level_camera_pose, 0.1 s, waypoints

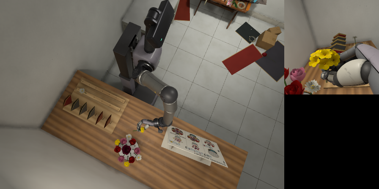R -12 1155 23, -63 42 -65, -75 -11 66, 0, tips 13 36 104, 18 46 106, 3 44 104, -11 40 102. Base. Camera 1427, 1 97 23, 100 -1 0
R497789256437542435425489566000t500500500i500500500m500500500r500500500 B500500500

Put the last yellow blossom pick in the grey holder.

R501792246443538427418485556000t503506498i499493498 B499500500
